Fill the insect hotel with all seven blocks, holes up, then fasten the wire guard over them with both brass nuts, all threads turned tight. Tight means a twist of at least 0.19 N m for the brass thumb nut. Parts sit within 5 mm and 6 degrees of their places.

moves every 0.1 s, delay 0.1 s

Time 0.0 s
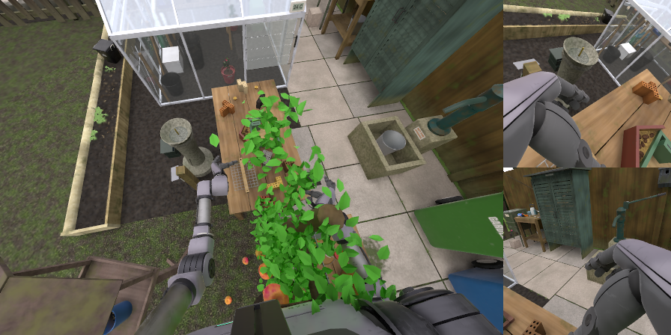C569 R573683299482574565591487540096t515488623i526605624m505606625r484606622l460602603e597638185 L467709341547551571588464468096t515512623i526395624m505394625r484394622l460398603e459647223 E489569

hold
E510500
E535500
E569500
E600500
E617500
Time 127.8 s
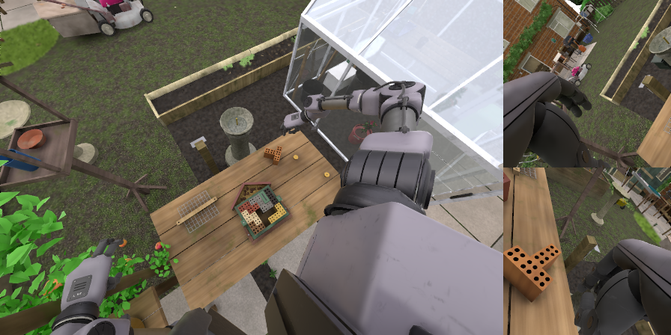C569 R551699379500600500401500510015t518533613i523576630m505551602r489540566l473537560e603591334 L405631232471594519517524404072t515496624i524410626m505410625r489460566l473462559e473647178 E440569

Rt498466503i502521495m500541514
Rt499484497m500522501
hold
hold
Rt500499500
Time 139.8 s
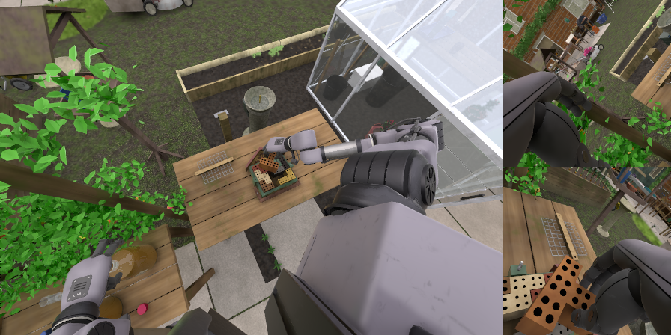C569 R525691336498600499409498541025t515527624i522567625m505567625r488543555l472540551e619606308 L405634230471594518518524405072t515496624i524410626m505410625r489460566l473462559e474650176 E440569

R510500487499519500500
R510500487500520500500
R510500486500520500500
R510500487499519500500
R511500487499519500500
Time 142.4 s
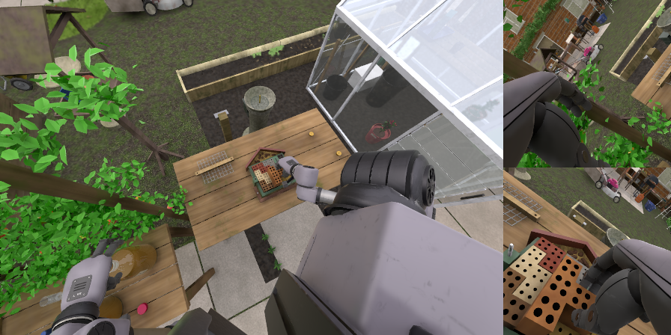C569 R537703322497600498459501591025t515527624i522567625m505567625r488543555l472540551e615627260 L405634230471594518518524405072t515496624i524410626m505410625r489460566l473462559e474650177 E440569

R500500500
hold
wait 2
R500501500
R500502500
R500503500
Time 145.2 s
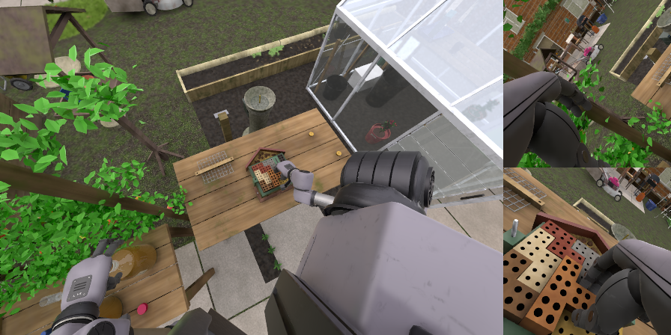C569 R537715322497600498459501591026t515527624i522567625m505568625r488543555l472540551e609632258 L405634231471594518518524405072t515496624i524410626m505410625r489460566l473462559e474650177 E440569

Rt500499500i500501500m500501500
hold
Rt500501500i500501500m500501500
Rt500500499i500501500m500501500
Rt500496500i500505500m500505500r500500501
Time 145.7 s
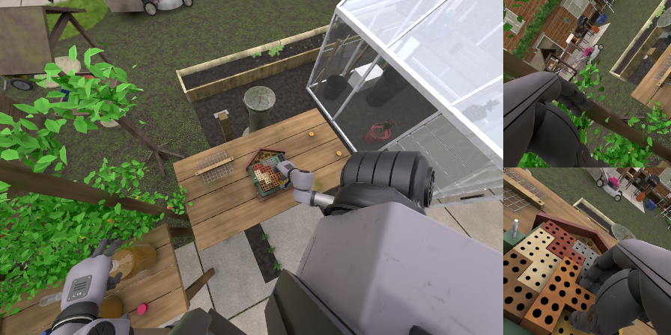C569 R537715322497600498459501591030t515525625i522569626m505570625r488543555l472540551e609632258 L405634231471594518518524405072t515496624i524410626m505410625r489460566l473462559e474650177 E440569

Rt500493500i501506500m500506500r500498505l500499504
Rt500495500i500503500m500504500r500499505
Rt500498500m500501500r500499505l500499505
R500501500m500499500r500499506l500499504
Rl500499504
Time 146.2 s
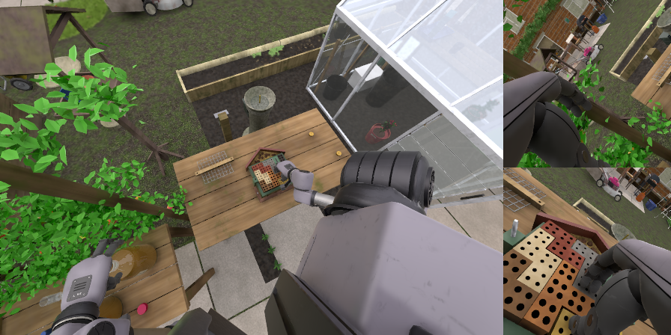C569 R537715322497600498459501591040t515519624i523574626m505575625r489541561l473539556e609632258 L405634231471594518518524405072t515496624i524410626m505410625r489460566l473462559e474650177 E440569

hold
hold
R500489500r500500501
R499479500501500500500t500502500i500498500m500498500
R493473501502500500500t500504499
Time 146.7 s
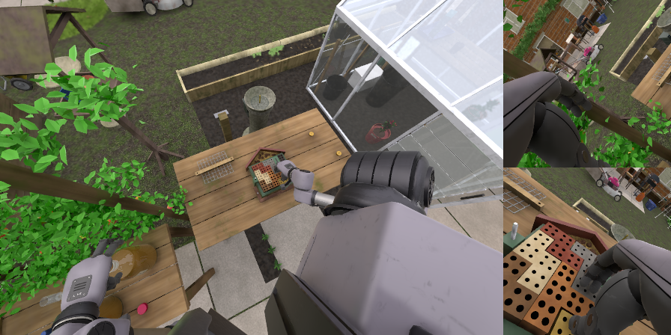C569 R537711322497600498459500591039t515520625i523573626m505573625r489540566l473538559e611631258 L405634231471594518518524405072t515496624i524410626m505410625r489460566l473462559e474650177 E440569

R484474503504500500500t501510498i500495499m500495499r500500498l500500499
R471482506505500502500t500502500i500499500m500499500r500500501l500500501
R460491508507500505500t500498501i500501500r500500501
R453498509508499507500r500500501
R450501509508499508500m500501500
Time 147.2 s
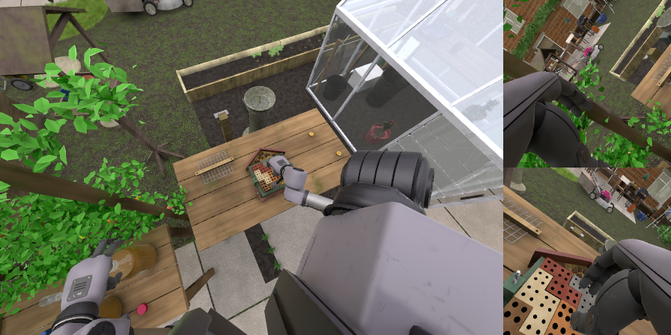C569 R520704325491599509459488591034t515523624i523572625m505571625r489540566l473538560e599639253 L405634230471594518518524405072t515496624i524410626m505410625r489460566l473462559e474650177 E440569

R449502511508500508500
R448503511508500508500
R448504510507499507500
R447505510504499505500
R447505512500500501500
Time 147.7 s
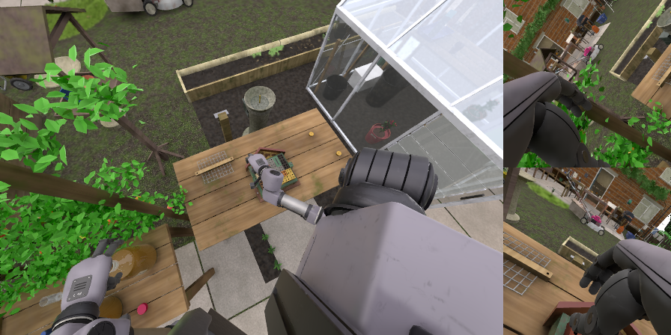C569 R495705330480596520461473588035t515522625i523572625m505572625r489540566l473538560e581647252 L405634230471594518518524405072t515496624i524410626m505410625r489460566l473462559e474650177 E440569

R447505513497500497500
R447507513495499495500
R448508512493499493500
R447507513492500492500
R447507513492500492500
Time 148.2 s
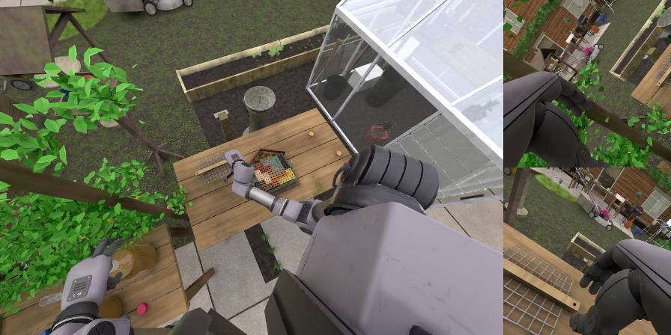C569 R464709337489599511458485590035t515522625i523572625m505572625r489540566l473538560e545653263 L405634231471594518518524405072t515496624i524410626m505410625r489460566l473462559e474650177 E440569

R449510512492499492500
R455513511493499493500
R466520508495500495500
R477528505497500497500
R490532502
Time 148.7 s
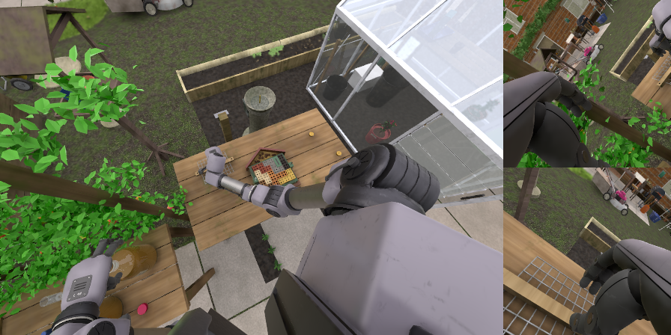C569 R443719342500600500457500590035t515522625i523572625m505572625r489540566l473538560e519646277 L405634231471594518518524405072t515496624i524410626m505410625r489460566l473462559e474650177 E440569

R498529501
R501519500
hold
R500501499
hold
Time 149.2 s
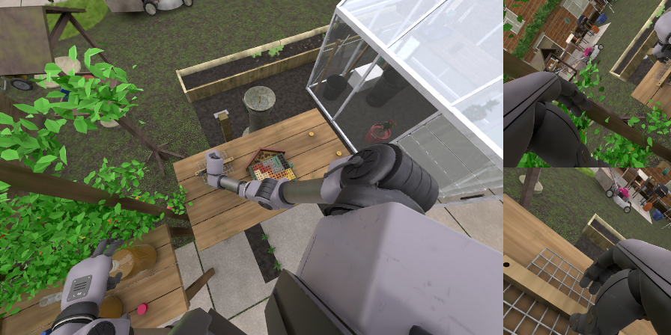C569 R443726342500600500457500590035t515522625i523572625m505572625r489540566l473538560e516645280 L405634231471594518518524405072t515496624i524410626m505410625r489460566l473462559e474650177 E440569

hold
R500505501
R499511501499500499500
R500514501
R500514500
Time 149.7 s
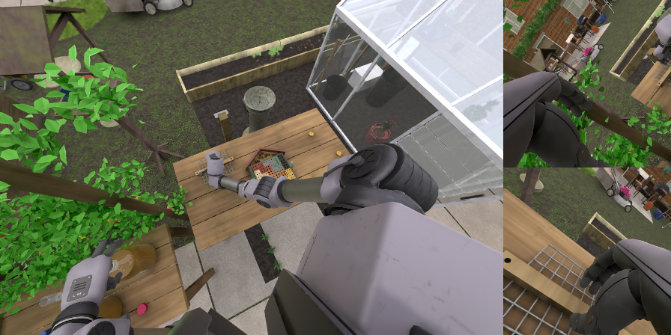C569 R443730342501600499457501590035t515522625i523572625m505572625r489540566l473538560e513643282 L405634231471594518518524405072t515496624i524410626m505410625r489460566l473462559e474650177 E440569

R501513500
R500510500
R500506500
R500502500
hold
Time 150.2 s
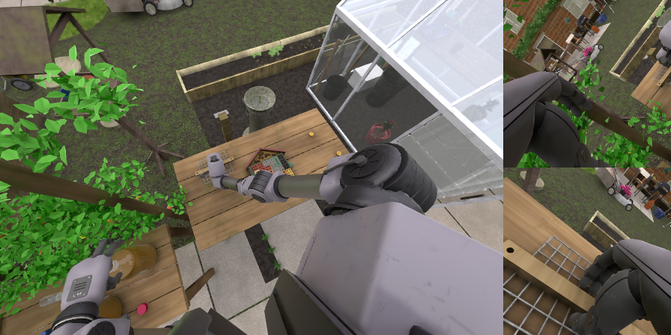C569 R443735342501600499457501590035t515522625i523572625m505572625r489540566l473538560e510640286 L405634231471594518518524405072t515496624i524410626m505410625r489460566l473462559e474650177 E440569

Rt500503500i500498500m500498500
Rt500506500i500495500m500495500
Rm500495500
Rt500505500i500495500m500495500
Rt500505500i500495500m500495500
Rt500505500i500495500m500495500
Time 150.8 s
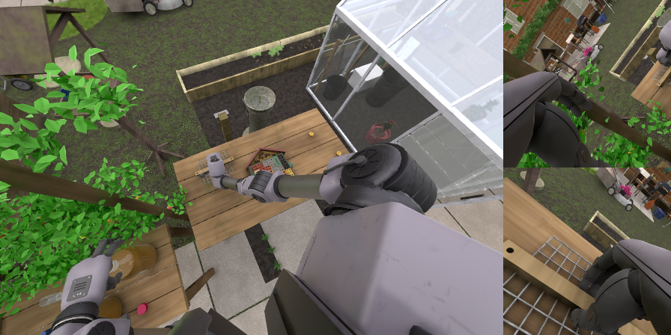C569 R443735342501600499457501590023t515528625i522566625m505566625r489540566l473538560e510640285 L405634231471594518518524405072t515496624i524410626m505410625r489460566l473462559e474650177 E440569

Rt500502500i500495500m500495500
Rt500506498i500497499m500497499l500500499
Rt501517494i499493497m500493496r500500497l500500498
Rt503528489i499489495m500489494l500500497
R500499500t503529488i499487495m500487494r500500497
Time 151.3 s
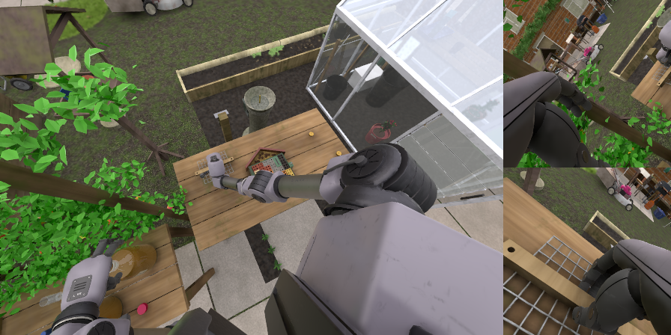C569 R443735342501600499457501590017t515531624i522563625m505563625r489540565l473538558e510640286 L405634231471594518518524405072t515496624i524410626m505410625r489460566l473462559e474650177 E440569

R500493501t503527489r500500497l500500498
R499484500r500500497l500500498
R499472500r500500497l500500498
R500461500r500500497l500500498
R501454500
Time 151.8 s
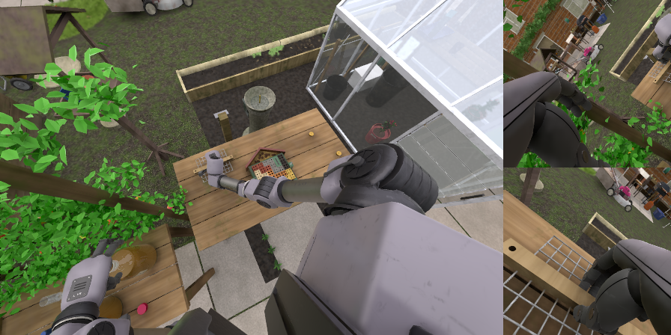C569 R443724342500600499457501590016t515532624i522563625m505563625r489540559l473538555e517645279 L405634231471594518518524405072t515496624i524410626m505410625r489460566l473462559e474650176 E440569

R500452500r500501497l500501498
R499458500
R499465501
R499480500r500502499l500501498
R500494500
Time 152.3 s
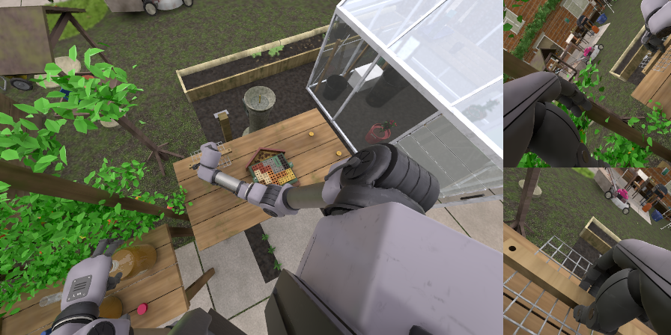C569 R443705342500600499457501590016t515532624i522563625m505563625r488541557l473539553e520647275 L405634231471594518518524405072t515496624i524410626m505410625r489460566l473462559e474650176 E440569

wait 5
R500500501
hold
hold
hold
R514500497
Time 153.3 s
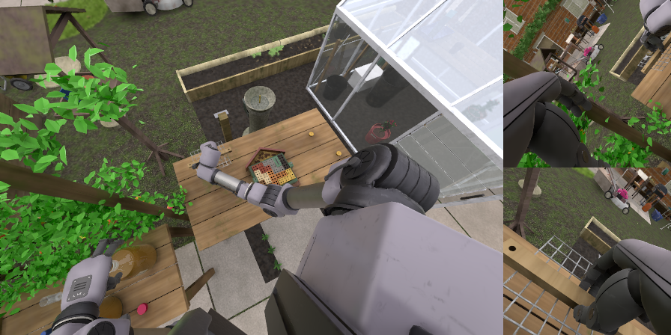C569 R443704342501600499457501590016t515532624i522563625m505563625r488543556l472540551e520647275 L405634231471594518518524405072t515496624i524410626m505410625r489460566l473462559e474650177 E440569

R530500495
R545501492
R552500491
R556500490
R556500490
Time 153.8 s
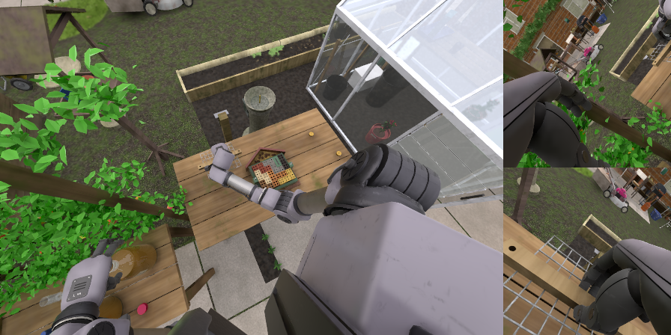C569 R462704339500600500457501590016t515532624i522563625m505563625r488543556l472540551e541653267 L405634231471594518518524405072t515496624i524410626m505410625r489460566l473462559e474650176 E440569

R555500490
R555500490
R555500490
R556500490
R555500490501500500500
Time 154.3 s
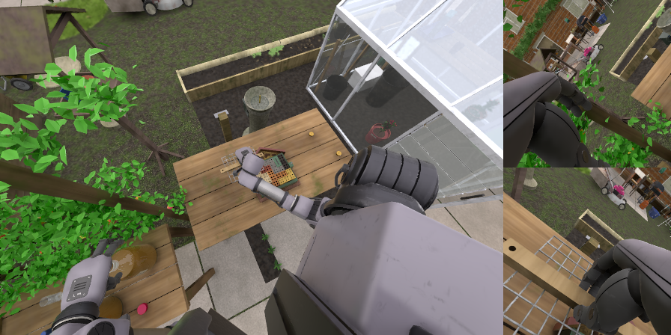C569 R492704334500600500457501590016t515532624i522563625m505563625r488543556l472540551e570652261 L405634231471594518518524405072t515496624i524410626m505410625r489460566l473462559e474650176 E440569

R556500490
R557501489
R554500490
R547500492
R537500494t504526490i499486496l500501500
